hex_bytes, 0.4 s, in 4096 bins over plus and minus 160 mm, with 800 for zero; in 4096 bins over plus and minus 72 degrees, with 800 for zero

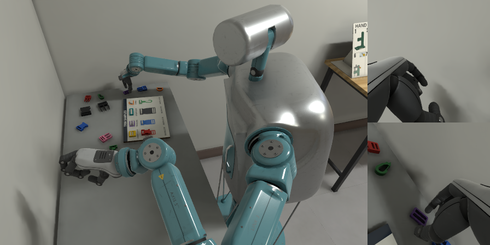R -269 816 1149, 0 100 0, -57 0 82, 17, tips 15 24 125, 15 70 126, 7 43 74. L -244 549 398, -57 82 0, 82 57 0, 23, tips 17 -20 106, 17 -73 107, 7 -43 74. Base. Camera 852, 1 67 74, 100 -2 0

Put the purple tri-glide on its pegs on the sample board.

800800800800800800E948028227F48027DF7F5800800800800800800800800800C18800800800800800800800800800800800800
